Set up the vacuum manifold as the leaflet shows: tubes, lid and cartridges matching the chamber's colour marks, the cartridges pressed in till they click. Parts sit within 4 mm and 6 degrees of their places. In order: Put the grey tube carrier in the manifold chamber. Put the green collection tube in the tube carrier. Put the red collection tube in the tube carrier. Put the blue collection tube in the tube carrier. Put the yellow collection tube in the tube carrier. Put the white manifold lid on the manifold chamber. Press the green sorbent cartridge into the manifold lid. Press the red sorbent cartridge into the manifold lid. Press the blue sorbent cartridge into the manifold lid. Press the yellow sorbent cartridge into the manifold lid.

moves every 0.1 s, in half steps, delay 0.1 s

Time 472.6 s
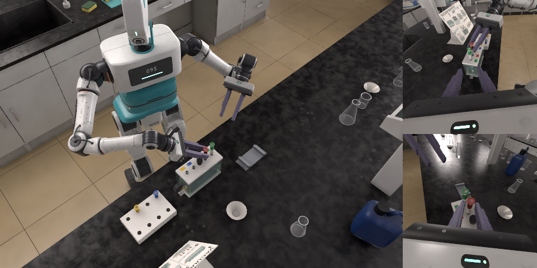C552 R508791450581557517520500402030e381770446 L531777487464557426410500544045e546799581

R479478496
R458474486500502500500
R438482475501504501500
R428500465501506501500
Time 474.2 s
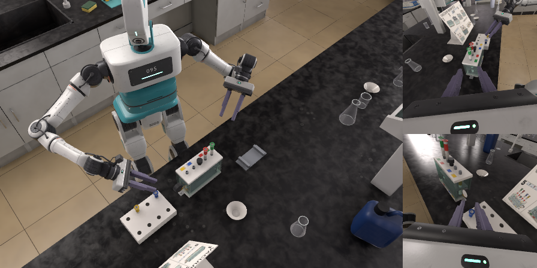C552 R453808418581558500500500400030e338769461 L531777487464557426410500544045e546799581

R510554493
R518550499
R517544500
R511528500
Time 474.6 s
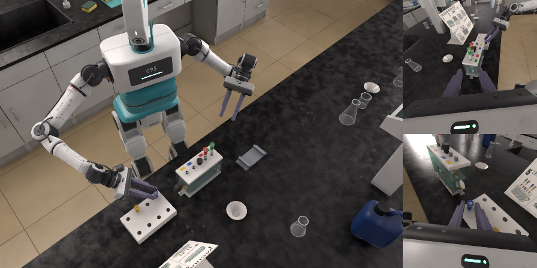C552 R454820416581559499499501400030e340773461 L531777487464557426410500544045e546799581

R504510499
R500502500
hold
hold
R500500500
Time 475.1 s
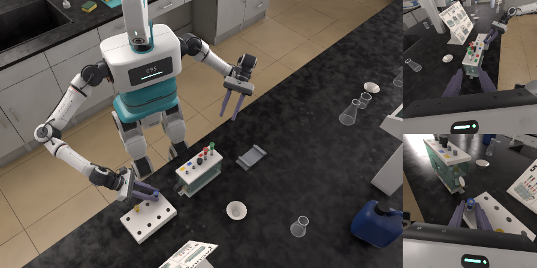C552 R456824416581559499499501400030e342775461 L531777487464557426410500544045e546799581

hold
hold
R500500500500500500470
hold
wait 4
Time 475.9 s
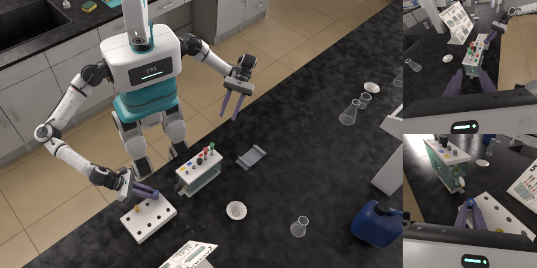C552 R456823416581559499499501400014e342775461 L531777487464557426410500544045e546799581

R500488500
R500466500
R500440500
R501416499
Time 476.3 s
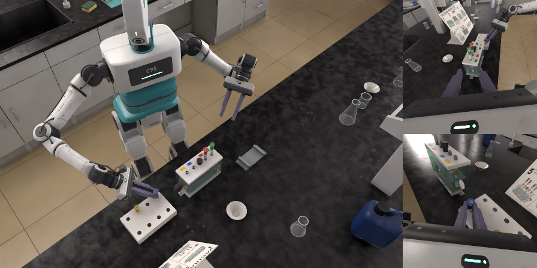C552 R456818416581559499498501400014e341773461 L531777487464557426410500544045e546799581

R503402500
R506398503
R520402511
R540410523500496500500
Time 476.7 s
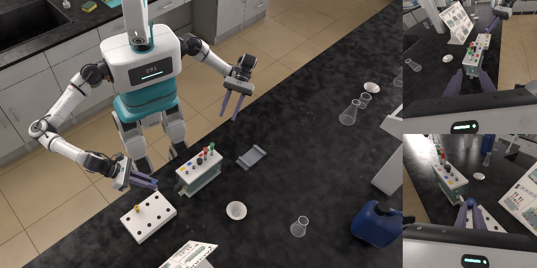C552 R457797416581559499498500400014e340766459 L531777487464557426410500544045e546799581

R561432535500492500500
R579458545500490500500
R589478549500488497500
R592490552500488497500
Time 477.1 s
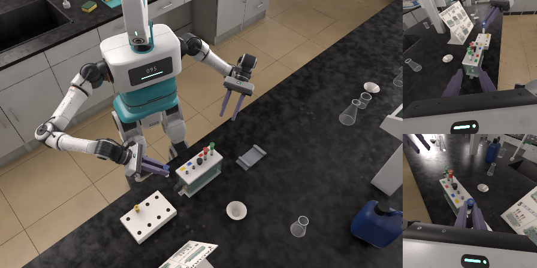C552 R472784424581559504505500400014e349764452 L531777487464557426410500544045e546799581

R591500551499490499500e571502475
R586502549499492499500
R572504541500492500500
R548510528500494500500
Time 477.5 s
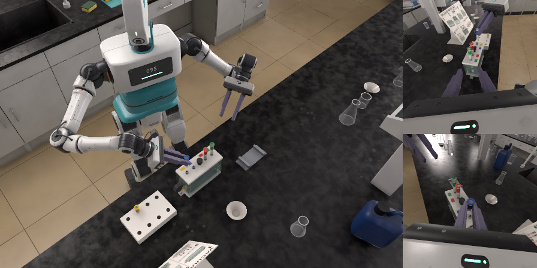C552 R491784436580559510513500401014e365765447 L531777487464557426410500544045e546799581

R525512514
R508506506
hold
hold
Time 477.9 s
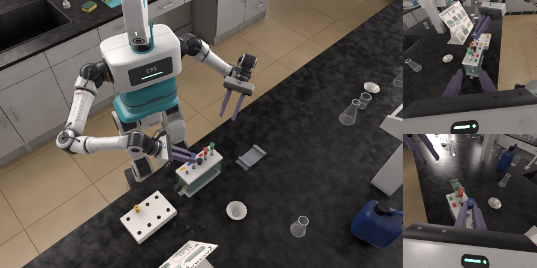C552 R496785439580559512514500401014e371766446 L531777487464557426410500544045e546799581

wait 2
R499510499
R500520497
R500522497
R500520500
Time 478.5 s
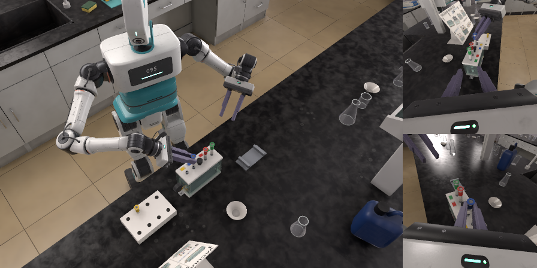C552 R496788438580559512514500401014e371767446 L531777487464557426410500544045e546799581

R500520500
R500524500500500503500
R500522500
hold
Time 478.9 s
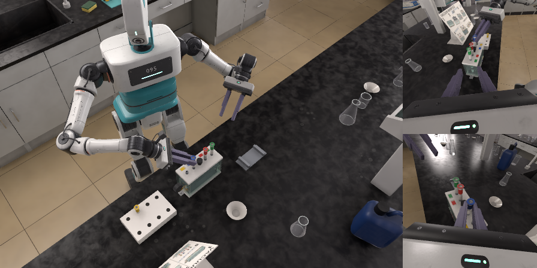C552 R496790438581558512514500401014e371769447 L531777487464557426410500544045e546799581

R500508500
R500504500
R500502500
hold
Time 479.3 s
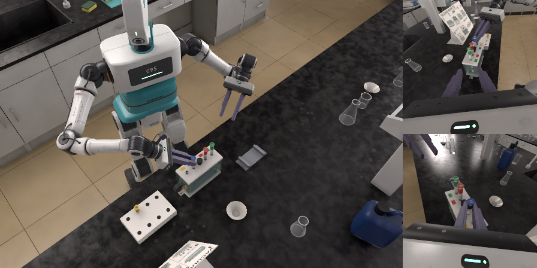C552 R496791438580559512514500401014e371769447 L531777487464557426410500544045e546799581

hold
R500502500500500500516
hold
hold
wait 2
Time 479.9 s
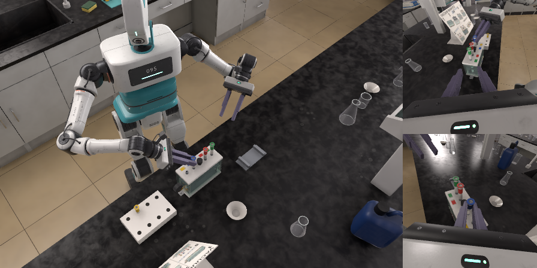C552 R496791438580559512514500401020e371769447 L531777487464557426410500544045e546799581

hold
R490490499
R476476496
R455474486
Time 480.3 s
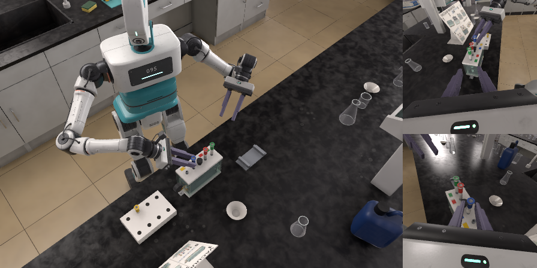C552 R495789438580559512514500401030e370768447 L531777487464557426410500544045e546799581

R434484473501504501500
R419502459501506501500
R417522451500508500500
R417534445500508500500
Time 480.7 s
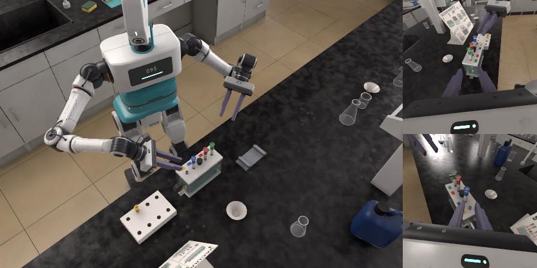C552 R479788431580559509511500401030e359766449 L531777487464557426410500544045e546799581

R418536443500508500500
R418536443499510501500
R417536445499510501500
R417538445501508501500
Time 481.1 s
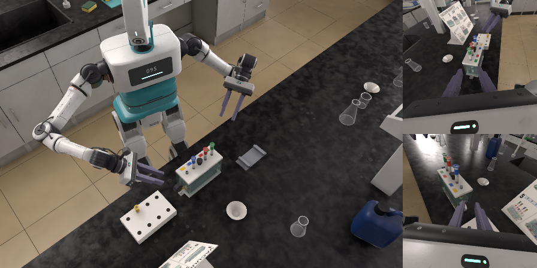C552 R461796418580559503503500400030e345767455 L531777487464557426410500544045e546799581

R417538445501508501500
R417538445499510501500
R417536445499510501500
R432540452500508500500
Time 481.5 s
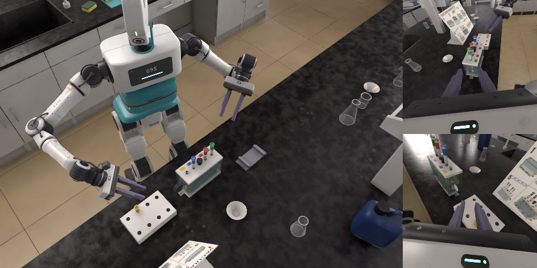C552 R442804406580560497497500400030e336766461 L531777487464557426410500544045e546799581

R458550463501506501500
R484556476
R506556489499502501500
R516554496e514516494
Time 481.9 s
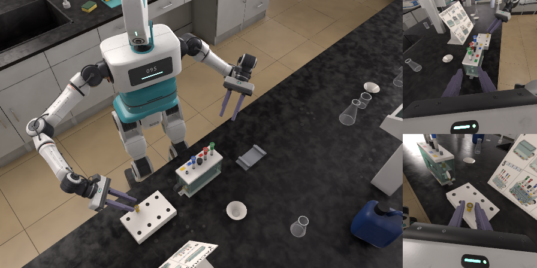C552 R434815399580560495493501400030e336768463 L531777487464557426410500544045e546799581

R518546499
R513530499
R506514500
hold
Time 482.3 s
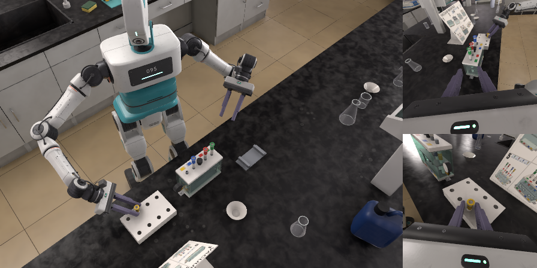C552 R437823399580560494493500400030e339772462 L531777487464557426410500544045e546799581

hold
hold
hold
R500500500500500500470
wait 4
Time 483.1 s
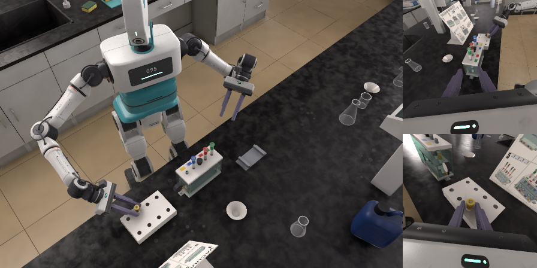C552 R437824398580560494493500400029e339772462 L531777487464557426410500544045e546799581

hold
R500488500
R500466500
R500436500
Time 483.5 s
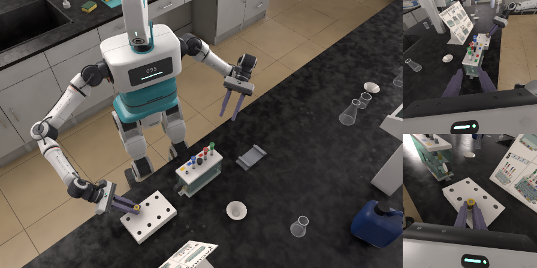C552 R437823399580560494493500400014e339772462 L531777487464557426410500544045e546799581

R500412500
R503398503
R508394506
R523402514501498499500
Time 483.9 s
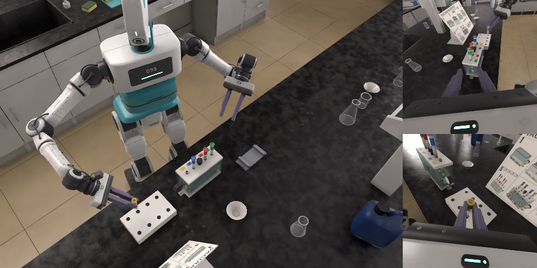C552 R438805399579560494492500400014e336765461 L531777487464557426410500544045e546799581

R542412528501496499500
R565434542500492500500
R581462552500490500500
R589484558501488499500
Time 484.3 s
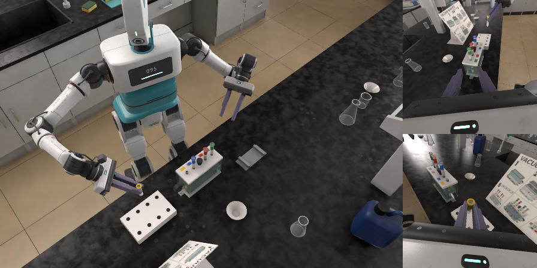C552 R447785405580561496495500400014e340761457 L531777487464557426410500544045e546799581

R592494558499490499500
R593498559499490499500
R592500561500490500500
R591500559500490500500e558502476
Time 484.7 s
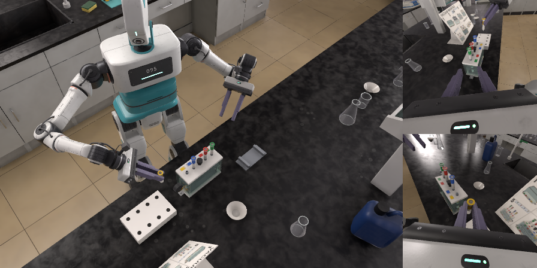C552 R467783418580560503504500400014e350763452 L531777487464557426410500544045e546799581

R588500557501492499500
R572504547501492499500
R548512531499494499500
R525512517
